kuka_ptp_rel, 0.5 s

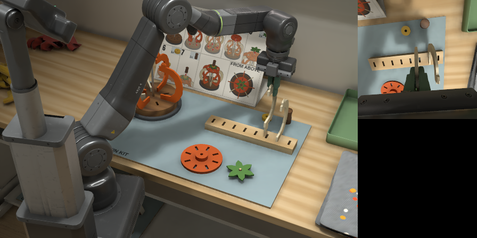R joints 46 46 55 -1 81 -29, 435 -487 186, -5 1 -100, -29 -96 0, 5. Torso joints 413. Camera -962 -487 1137, 77 17 -61, 20 -98 -2

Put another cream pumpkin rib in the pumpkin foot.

PTP_REL {A1 -10.66, A2 -8.12, A3 4.09, A4 0.80, A5 3.33, A6 27.20}
GRIP(0.4)
